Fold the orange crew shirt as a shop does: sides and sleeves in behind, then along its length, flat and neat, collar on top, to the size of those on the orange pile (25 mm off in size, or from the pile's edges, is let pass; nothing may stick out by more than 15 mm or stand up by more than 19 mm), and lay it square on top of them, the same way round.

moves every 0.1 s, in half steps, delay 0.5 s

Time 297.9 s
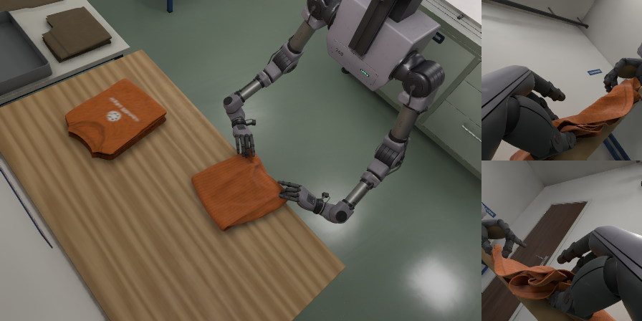C557 R560838475517550415510413451023t515537624i525596627m505553628r487569622l467570610e592784567 L597839433418550527547587484024t515465625i525400626m505452626r489453621l461401605e690783454

R490468492510500486500t501509497 L490470494512498488500t500494499
R490470492510502488500 L490470492512498490500t500495498i500498499m500504498r498478500l500501500
R490470492510502488500 L490468492512500490500t501490496i500502500m500505497
R486466490510502484500 L486464490514500488500t501486495i500504501m500506497l500501501
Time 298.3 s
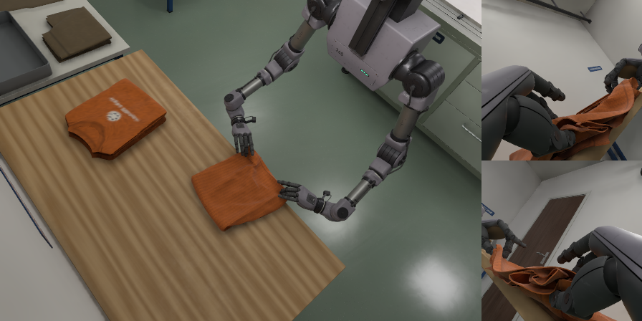C557 R558834474520553418504416447021t515538624i525596627m505553628r487569622l467570610e593784569 L596834431421553531552584489022t515463625i525400626m505451626r489453621l461401605e693783455

R480458488510502482500 L482458488516498486500l500502501
R476454486510502480500 L478456486518496488500
R476452484512502480500 L478454484518496488500t500491497l500499500
R476452484512502480500 L476452482518498486500m500508496l500501500
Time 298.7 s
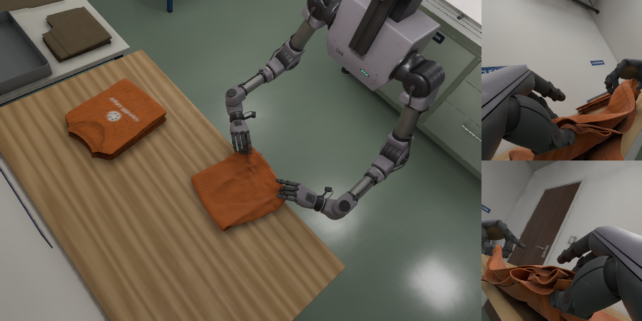C557 R556827472526558423495421439021t515538624i525596627m505553628r487569622l467570610e595783572 L593827430426557536561579498020t516462625i525402627m505451627r488438622l462404606e696783456

R478454484512504480500 L478454484520498486500
R476454484512504480500 L476454484520496486500l500502501
R476454484512502478500 L476454484520496486500l500502501
R476456484510504480500 L476456484518496488500
